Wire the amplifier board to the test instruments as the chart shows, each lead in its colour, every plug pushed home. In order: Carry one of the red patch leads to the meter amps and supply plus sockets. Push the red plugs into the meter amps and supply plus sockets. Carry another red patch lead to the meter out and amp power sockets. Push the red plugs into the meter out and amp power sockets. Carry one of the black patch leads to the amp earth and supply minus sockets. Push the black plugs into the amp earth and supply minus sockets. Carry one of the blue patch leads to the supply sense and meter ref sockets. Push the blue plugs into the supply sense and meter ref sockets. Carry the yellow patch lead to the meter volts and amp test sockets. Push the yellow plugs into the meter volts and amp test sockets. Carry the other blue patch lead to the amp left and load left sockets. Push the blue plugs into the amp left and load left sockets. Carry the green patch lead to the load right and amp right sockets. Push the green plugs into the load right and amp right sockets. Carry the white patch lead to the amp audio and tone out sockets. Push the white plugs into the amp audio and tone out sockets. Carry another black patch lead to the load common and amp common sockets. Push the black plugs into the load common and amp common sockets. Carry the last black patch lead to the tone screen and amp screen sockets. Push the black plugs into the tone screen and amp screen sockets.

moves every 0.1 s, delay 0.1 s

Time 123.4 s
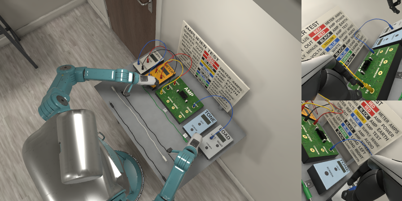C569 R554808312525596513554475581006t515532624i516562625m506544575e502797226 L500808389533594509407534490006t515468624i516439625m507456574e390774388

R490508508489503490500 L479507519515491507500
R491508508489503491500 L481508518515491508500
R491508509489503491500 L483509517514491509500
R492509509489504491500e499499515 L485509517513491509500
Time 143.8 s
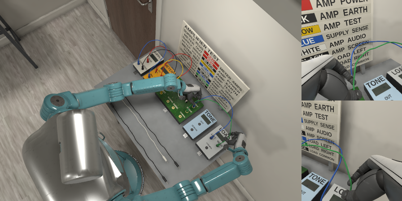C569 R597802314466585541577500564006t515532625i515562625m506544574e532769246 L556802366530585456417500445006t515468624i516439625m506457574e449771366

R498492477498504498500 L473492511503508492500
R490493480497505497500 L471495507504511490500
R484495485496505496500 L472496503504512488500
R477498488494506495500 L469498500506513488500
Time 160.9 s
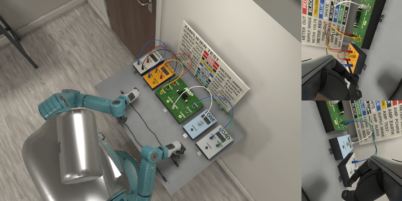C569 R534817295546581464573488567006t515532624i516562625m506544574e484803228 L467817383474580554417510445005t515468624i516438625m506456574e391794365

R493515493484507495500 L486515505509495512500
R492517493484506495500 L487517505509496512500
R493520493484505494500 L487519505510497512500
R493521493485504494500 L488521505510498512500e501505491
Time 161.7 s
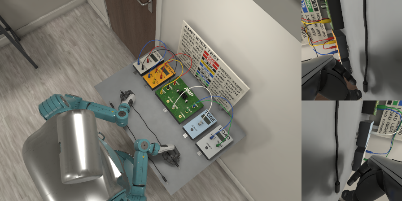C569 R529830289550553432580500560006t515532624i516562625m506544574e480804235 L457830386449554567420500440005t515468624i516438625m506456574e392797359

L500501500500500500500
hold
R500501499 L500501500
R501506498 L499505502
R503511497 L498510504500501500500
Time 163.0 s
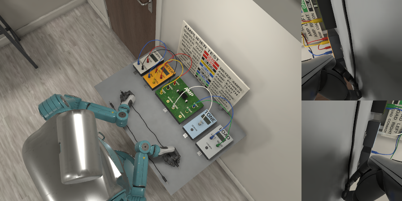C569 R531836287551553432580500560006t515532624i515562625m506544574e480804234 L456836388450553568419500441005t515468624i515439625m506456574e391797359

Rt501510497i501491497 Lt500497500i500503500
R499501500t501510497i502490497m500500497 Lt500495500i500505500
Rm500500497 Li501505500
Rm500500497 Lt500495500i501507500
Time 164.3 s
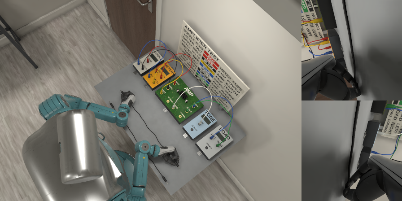C569 R531836287551553432580500560000t515537623i516559625m506544563e480804234 L456836388450553568419500441000t515463624i516442626m506456568e391797359

R500500500 L499500499499500500500m500500497
R501493500502500502500 L500493499498500499500
R502483500504500503500 L502483500496500497500m500500497
R506471502507501505500t501505499i501493498m500501499 L507472501492500494500t501492497i501510497m500500497
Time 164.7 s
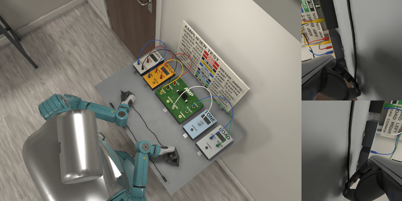C569 R531832288549557434580501560000t515537623i516558625m506544563e480804233 L456832388451556567419500441000t515463624i516442626m506456565e390797360

R511465503510502508500t501507498i501492497e510498502 L511465502489499493500t501493498i501509498m500499498
R515463504513503509500t501509498i502491497 L516463502487499491500t501492497i501510497
R517464505514503510500t501510497i502490497 L519464502486499490500t501490497i502511496
R518467506514504511500 L521467502486499490500t501488496i502512495e518497507
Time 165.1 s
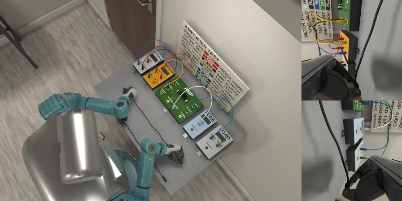C569 R535820289540571442582501558000t516536624i516558625m507545562e483803234 L462820388458571556420500440000t515464624i516442626m506455563e392796362

R520471506513505511500t501511496 L521470502486499490500t501487495i502513495e521497507
R521474505513505510500i501489496 L522474502486498490500t502489496i502511496
R520477505513505510500 L522477501486498491500t501493498i501507498
R520479505513506510500t500508498i501491497 L523478500486498491500t501494499i501505499
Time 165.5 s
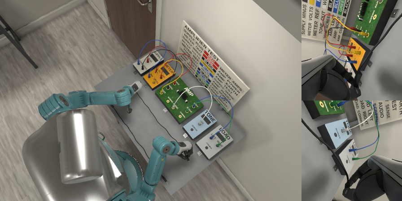C569 R543808292524587456585503552000t516537623i516558625m507545562e488801242 L472808388469587538421499439000t515464624i516443625m506455563e401795364

R520481505513507511500t500507498i501492497 L523481500486498490500i501506498m500501501
R520484505513507511500t500503499i500496499 L523484499487498490500
R520486505513507510500m500500501 L522486497487498491500m500501502
R519488505513507510500t501504499m500500502e519489512 L522487496487498491500
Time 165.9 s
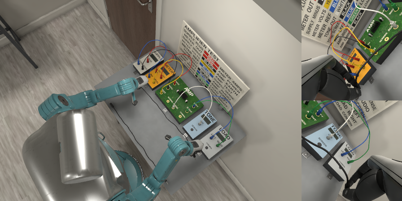C569 R551801295505596473589508545001t515536624i516558625m507545562e494798251 L482800387481596519422497437001t515465625i516442626m506456564e412794364

R519489504513507510500e523488505 L523489494486498491500
R519491504513507510500e522489502 L523492491486498491500e517496498
R518493504513507510500e519490501 L523493488487498490500e511495503
R518495504514506510500e517491498 L523495486487498490500e507495505
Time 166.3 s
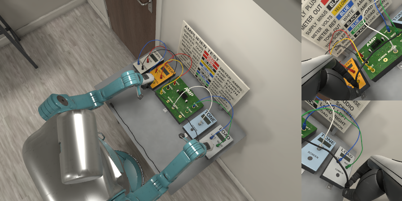C569 R559797298487599492592515537001t516536624i516559625m507545564e503793255 L492796383494600498424494435000t515464625i516442626m506456565e421793362

R519497504514505510500e516492496 L523497483486498490500t501493498e505495505
R518498504515505509500e514493494 L525497479486499490500t501492497i501508497m500499499e503496505
R517499504515504509500e512495492 L527499474485499489500t501490497i502509497e503498502
R516500504516502507500e510496490 L529500468486500489500t501489496i502511496m500499498e504499498
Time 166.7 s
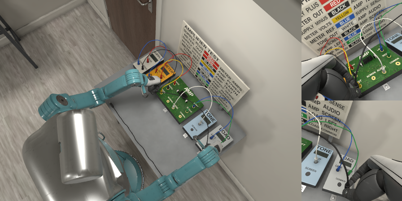C569 R566795301471594517591522534001t516536624i516559625m507545564e511789253 L505795373511596475424492435000t515464624i516442625m506455564e424791364

R515502504516499506500e508498488 L531501465487501489500t501488496i502512496e504498500
R513505504514496503500t500506498i501494498e506500485 L534504465489502489500t501487496i502513496e506498500
R510509504513494500500t500507498i501492498e504503482 L537509468491503490500e508497500
R508516504512491497500t500508498i501491497m500500499e500505479 L540516474494505491500e510495501
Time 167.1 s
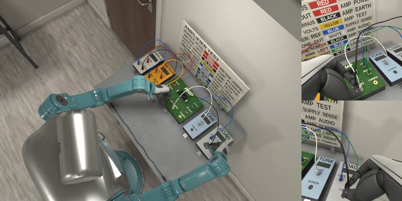C569 R571796304465588533589520542001t516536624i516558625m507545564e514788249 L518796359523589460422492438000t515464624i517442626m507455563e426790364

R506523503511489495500t501510497i502490496e497507478 L541523482497505492500e511491506
R504530502509490493500t501511497i502489496e492509482 L536530492499504494500e510491506
R502534502507492493500t501512496 L528534499501503495500e508493504
R501532501505495494500 L517532501e503496503
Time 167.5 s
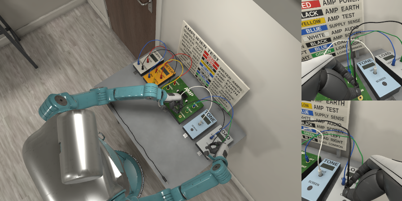C569 R574807305466585540582506556000t515536624i516558625m507545563e513791240 L535806352528585455418497444000t515463624i517442626m507455563e431787366

R500526500503498496500 L508526501501501498500e500500501
R499515500t500509497i501491497 L503515501
Rt500505498i501494498 L501506500501500499500t501491497i501509497
Rt500504499i501496499 Lt501495498i500506498
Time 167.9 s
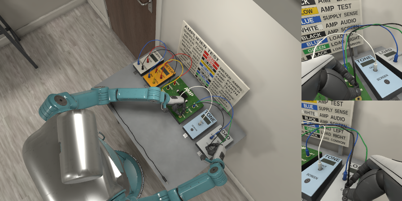C569 R574816305468585543581500559000t515536624i516558625m507545563e509794238 L538815353529585456417500445000t515464624i517442626m507455563e432786366

Rm500500501 L499500500m500501501
hold
Lm500500502
hold
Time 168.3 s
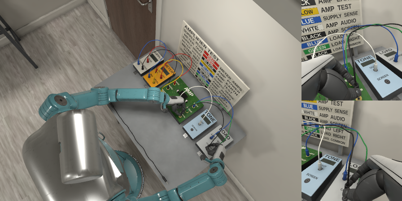C569 R574816305469585543581500559001t515536624i516559625m507545564e509794238 L538815353530585456417500445001t516464624i516442626m507456564e431786366

hold
hold
hold
hold
R500502500501500500500 L500503500501500498500
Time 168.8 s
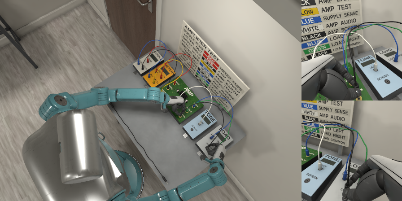C569 R574816305469585543581500559001t515536624i516559625m507545564e509794238 L538815353530585456417500445001t516464624i516442626m507455565e431786366

R500504499 L500506499501500497500
R499506499501500500500 L499507499501500498500
R500506500e500500494 L500506500
R500506501e502499492 L500506500
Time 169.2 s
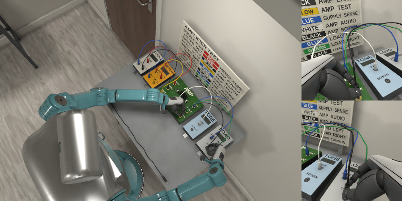C569 R574818305469584544581500559001t515536624i516559625m507545564e508794237 L538817352532584457417504445001t516464624i516442626m507455565e430788365

R500505500e502499492 L500506500
hold
hold
R500501500 L500501500
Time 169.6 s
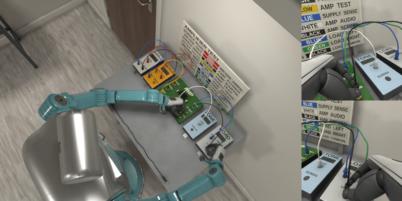C569 R574819305469584544581499559001t515536624i516559625m507545564e509794235 L538819353532584457417504445001t516464624i516442626m507455565e430788365

hold
hold
hold
R500501501
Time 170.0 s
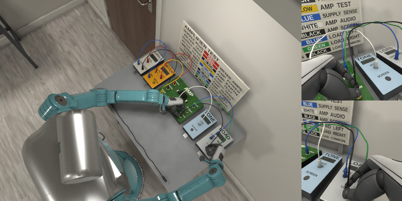C569 R574819305469584544581499559001t515536624i516559625m507545564e509794235 L538819353532584457417504445001t516464624i516442626m507455565e430788365

hold
Lt499494498
hold
hold
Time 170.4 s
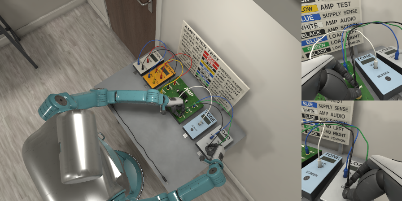C569 R574819305469584544581499559001t515536624i516559625m507545564e509794235 L538819353532584457417504445001t516464624i516442626m507455565e430788365

R499504500t502508498i501492498 L500504500t500491498i501509497
R499507500i501491497 L500506499t500490497i501510496m500500499
R500507500t501509497i501490497m500500499 L500507499t500489497i502511496m500500498
R500506500t500511496i502488496 Lt500487495i502513495
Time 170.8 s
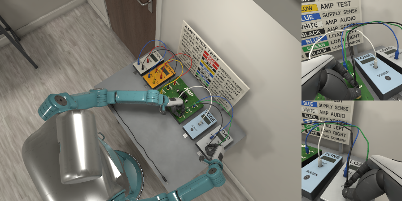C569 R574820305469584544581499559000t517537624i516558625m507545564e508794235 L538820352533584457417504445000t516464624i516443625m507455565e430788364

Rt500514495i502486495 Lt501484495i503515495
Rt500516494i502484493 Lt501482494i503517494
Rt501518493i503482492 Lt501481493i503519492
Rt501520492i504481492 L501502500t501479491i503522490
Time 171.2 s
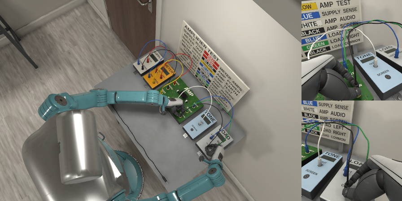C569 R574821305469584544581499559000t517537624i516557625m507545563e508794235 L538821352532584457417504445000t516463624i516442626m507455563e430788364

hold
hold
Ri499480491 Lt501480492
hold
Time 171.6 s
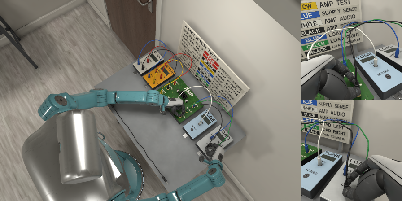C569 R574821305469584544581499559000t516538623i521558625m507545563e508794235 L538821352532585457417503445000t515462623i521443626m507455563e430788364

hold
Lt503480492
hold
Rt503519492
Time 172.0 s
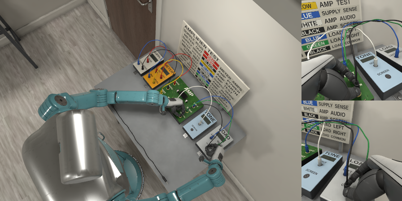C569 R574821305469584544581499559000t516538623i518558625m507545563e508794235 L538821352532585457417503445000t516463624i521443626m507455563e430788364

hold
Rt502511496i500487495 Lt502488496i498514494
R500501501t500502499i500498499 L501499500t500498499i499502499
R500497501t500499500i501501500 L500496500500500500500t500501500i501499500
R501490502499500500500t500499500i501501500 L501489500499500502500t500501500i502499500
R501486502499500500500t500498500i500501500 L502486500498500503500t500502500i501499500
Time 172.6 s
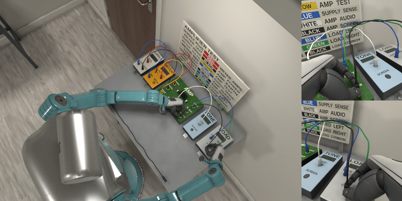C569 R574821305468584544581500559001t515536623i518559625m507545563e508794235 L538821352532585457417503445001t515464624i520441626m507455563e429788364

R500491501i500502500 L501491500t500502500i500498500
Rt501498500m500500501 L500498500t500503500i499497500m500500502
Rt500497501i498501500m500499505 Li497497499m500501505
Ri498501500m500500506 Lt500502501i497498500m500500506
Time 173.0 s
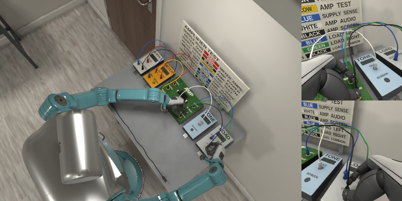C569 R574817306468585543581500559004t515534624i518561625m507545563e509793235 L538817352529585456417500445004t515466624i521439626m507455563e431787365

Ri498501500m500500506 Li496499500m500500506
Rt500499500m500499505 Lt500501500m500500505
Rt500505500i499496500m500499505 Lt500495500i498504500m500501505
L500500500t500494500i499506500
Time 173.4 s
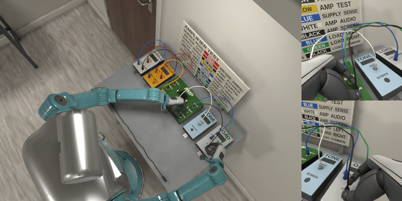C569 R574817306468585543581500559006t515532624i516562625m507544572e509793235 L538817352529585456417500445007t515468624i516437626m507456572e431787365

Rt500505500i500495500 Li500506500
Rt500505500i501495500 Lt500495500i501507500
Rt500505500i501494500 Lt500495500i501507500
R500500500t500502499i501497499 Lt500499500i500504499
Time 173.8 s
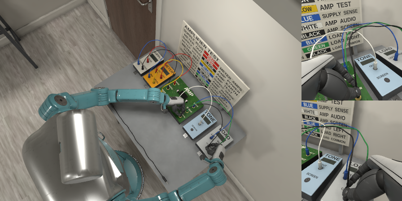C569 R574817306468585543581500559000t515537625i516558626m507543574e509793235 L538817352529585456417500445000t515463625i516443626m507457574e431787365

Rt500504498i501495498m500500497 Lt501495498i501507497m500500499
Lt501487496i502513496m500500497
R500502500t500507499i500494499m500500497 L500503500t501485496i502512496
R500507499m500500497 L499508500t501487497i502510497m500500497
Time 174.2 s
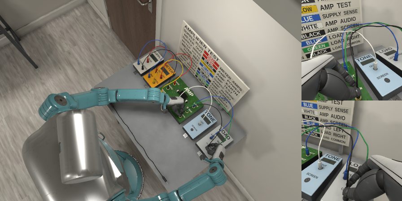C569 R574817306468585543581500559000t516537624i517556626m507544572e509793235 L538817352529585456417500445000t515464625i516448626m507457573e431787365

R500512499t500506498i501494498m500500497 L499512500t501486496i502510496m500500497
R500515499t500508498i502492498m500500497 L499515500i502511496m500500497
R499516499t499509497i501491497 L498517500t499488496i501509497m500500497
R499515498m500501498 Lt498487496i501509497m500500497
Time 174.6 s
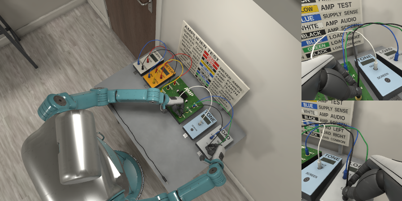C569 R574818306469584544581499559000t517538625i517555626m507544568e509793235 L538817353531584456417501445000t517463626i517449625m507456569e431787365

R499514498 L497516499
hold
hold
hold
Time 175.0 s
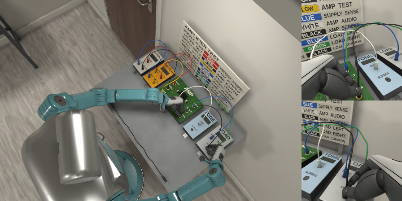C569 R574819305469584544581499559000t517538625i516555626m507545566e509793235 L538818353531584455417502444000t518463626i517449626m507456566e430787365

hold
hold
hold
hold
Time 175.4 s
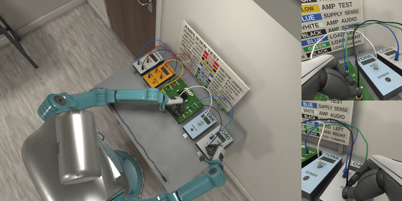C569 R574819305469584544581499559000t517538625i516555626m507545566e509794235 L538818353531584455417502444000t518463626i517449626m507456566e430787365

hold
hold
L499515499
L498516500
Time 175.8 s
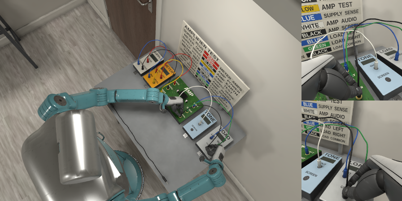C569 R574819305469584544581499559000t517538625i516555626m507545566e509794235 L538818353531584455417502444000t518463626i517449626m507456566e430787365

hold
L498512499
L498512498
hold
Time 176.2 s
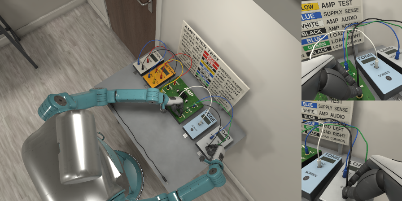C569 R574819305469584544581499559000t517538625i516555626m507545566e509794235 L538819353531584455417501445000t518463626i517449626m507456566e430787365

L499512498
L500512498
hold
L500512498
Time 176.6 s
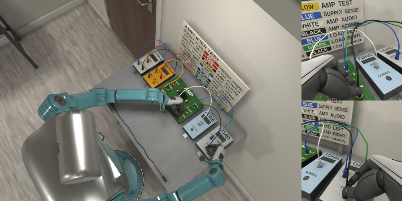C569 R574819305469584544581499559000t517538625i516555626m507545566e509794235 L538819353531584456417501444000t518463626i517449626m507456566e430787365

hold
hold
R499506500t499508498i501493498m500499501 L500506499t498488497i501508497m500500501
R500501500t498503499i500499499m500499503 L500501500t498495498i500501499m500500504
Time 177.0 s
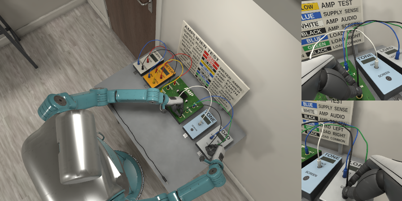C569 R574819305469584544581499559000t517538625i516555626m507545566e509794235 L538819353531584456417501445000t518463626i517448626m507456566e430787365

R500500501t499496499i500504499 L500500500t498502498i499492500m500500506
R500499500t499495499i499506499 L499498500t498504498i499490500m500500506
R500493495499500500500t499495499i499507500m500500502 L494493504501500500500t498505499i499489499m500500504
R499487490498500498500i499504500 L488487509502501500500i499493499
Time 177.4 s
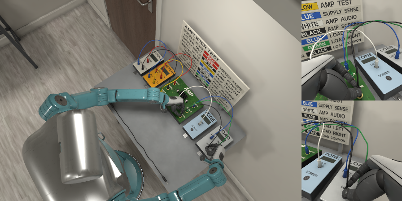C569 R574818305468585543581500559002t516534624i516559625m507544569e509794235 L537818353529585456417500445001t516466624i516442625m507457573e430787365

R494482487497500495500t500499500m499500502 L477483515504503499500t499502500i499498500
R489481485495500493500m499500502 L468481520507505497500
R485484486494500491500m500500502 L464484523508508493500
R483488488494500489500m500500502 L465488522508511490500i500501500e454491527
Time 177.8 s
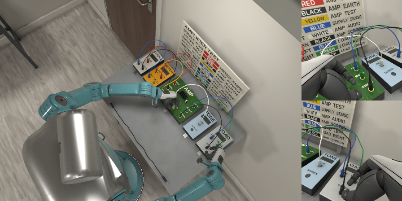C569 R570810298478590537581496559006t515532624i515562625m506544572e507795229 L525810362531587462413510451006t515468624i515438625m507457574e417786374

R482491489494501488500m500500502 L466492520508513488500
R481493490494501488500 L465494519508513488500
R479495490493501487500 L463496520508512488500
R477496490492502486500 L461497520509511488500
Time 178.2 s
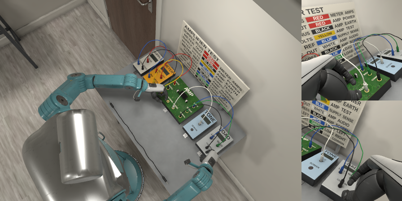C569 R564807294494595530580487558006t515532624i515562625m506543574e501797224 L512807370539586466410528468006t515468624i515438625m507457574e402782382

R475498490490503486500 L459499519510508489500
R473500490489503487500 L458501518511505492500
R473502489487503487500 L459503515513500496500
R474504490486504488500 L461504511515495499500
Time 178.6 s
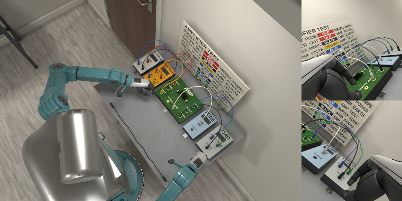C569 R554806289515598515579479558006t515532624i515562625m506544574e491800218 L494806378548585476412545483006t515468624i515438625m507457574e381770388

R476505491487504490500 L466504507515492503500
R479505492487503493500 L471505505514490505500
R482506493488502494500 L476506504513488507500
R484506494489502495500 L479506503513487508500
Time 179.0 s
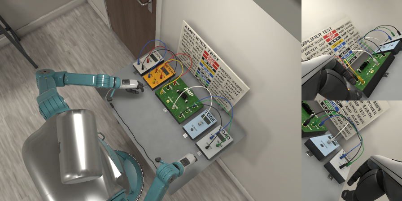C569 R544808284530595493579479558006t515532624i515562625m506544574e481802216 L479809382544590504412544481006t515468624i515438625m507457574e364773378

R485507495490502496500 L481506501513487509500
R486507495490502496500 L482506500512487510500
R487507495490502496500 L484506499511487511500
R487507496490502497500 L485507499511487511500
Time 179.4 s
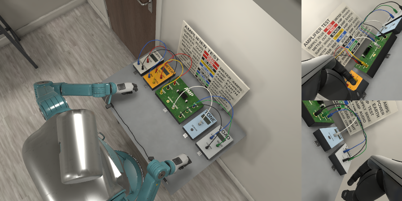C569 R538810281535591480579482558006t515532624i515562625m506544574e478802216 L471811383531592524411537473006t515468624i515438625m507457574e362779370

R487507496490502497500 L486507498511488511500
R487508495491502497500 L486507497510488512500
R488508495491501497500 L487507496510488512500
R488509496490501498500 L487508496510489513500
